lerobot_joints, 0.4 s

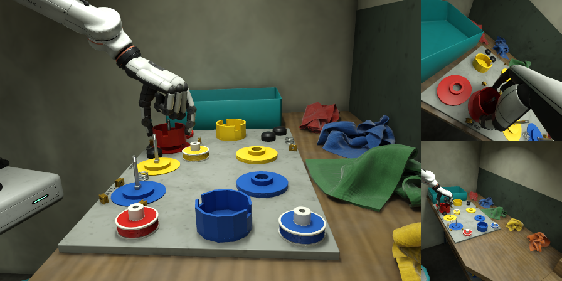R joints -44 -6 126 -42 35 42, 454 322 866, 0 -1 -100, 95 30 0, 53, tips 22 14 177, 21 114 178, 9 64 89, -14 61 79, -31 60 72. Torso joints 355. Base. Camera 898 -397 1095, -40 87 -30, 92 40 -5
{"j1.pos": -44.0, "j2.pos": -5.6, "j3.pos": 126.1, "j4.pos": -42.0, "j5.pos": 34.5, "j6.pos": 42.1, "grip.pos": 39, "thumb_x.pos": 21.5, "thumb_y.pos": 14.0, "thumb_z.pos": 176.7, "index_x.pos": 21.1, "index_y.pos": 113.6, "index_z.pos": 177.7, "middle_x.pos": 9.3, "middle_y.pos": 63.7, "middle_z.pos": 89.2, "ring_x.pos": -14.2, "ring_y.pos": 60.6, "ring_z.pos": 79.2, "little_x.pos": -31.4, "little_y.pos": 59.8, "little_z.pos": 71.9, "t1.pos": 355.4, "forward.pos": 0.0, "left.pos": 0.0, "turn_left.pos": 0.0}

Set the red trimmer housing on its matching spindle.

{"j1.pos": -44.0, "j2.pos": -5.1, "j3.pos": 126.6, "j4.pos": -42.8, "j5.pos": 33.5, "j6.pos": 43.5, "grip.pos": 28, "thumb_x.pos": 22.3, "thumb_y.pos": 30.7, "thumb_z.pos": 175.7, "index_x.pos": 22.4, "index_y.pos": 98.0, "index_z.pos": 176.2, "middle_x.pos": 9.4, "middle_y.pos": 62.9, "middle_z.pos": 89.7, "ring_x.pos": -14.4, "ring_y.pos": 60.9, "ring_z.pos": 78.8, "little_x.pos": -30.9, "little_y.pos": 59.8, "little_z.pos": 72.0, "t1.pos": 355.5, "forward.pos": 0.1, "left.pos": 0.1, "turn_left.pos": 0.0}
